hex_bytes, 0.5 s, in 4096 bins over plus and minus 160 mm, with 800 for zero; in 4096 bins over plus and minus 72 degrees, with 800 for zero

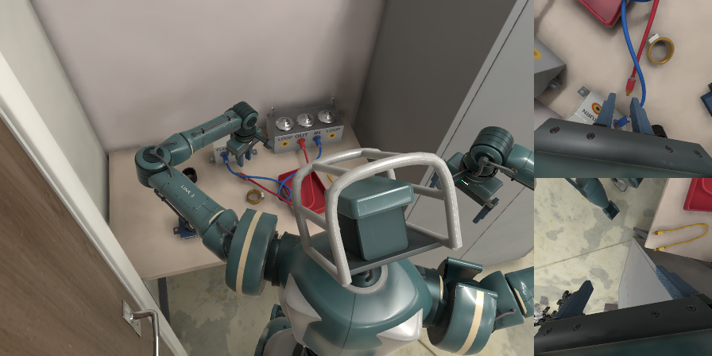R 444 790 519, 7 99 7, -64 -1 77, 110. L -67 1024 827, -4 100 4, -65 0 -76, 26. Base. Camera 1107, 1 81 59, 100 -1 0

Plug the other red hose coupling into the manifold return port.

8008008008008008000007DE83C8657FC8027E9C26800800800
